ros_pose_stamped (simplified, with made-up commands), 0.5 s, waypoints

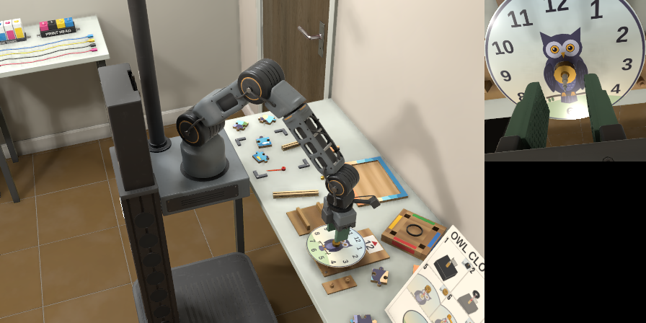R 348 -390 101, 0 0 -100, 5 -100 0, 36. Base. Camera -225 -1431 1265, 22 76 -61, 95 -30 -3
pose: {position: {x: 0.3478, y: -0.3904, z: 0.1011}, orientation: {x: 1.000, y: 0.025, z: -0.001, w: 0.001}}
gripper: {position: 0.0360}
base: {forward: 0.0000, left: 0.0000, turn_left: 0.000}

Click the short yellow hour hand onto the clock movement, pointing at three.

pose: {position: {x: 0.3478, y: -0.3904, z: 0.1336}, orientation: {x: 1.000, y: 0.025, z: -0.001, w: 0.000}}
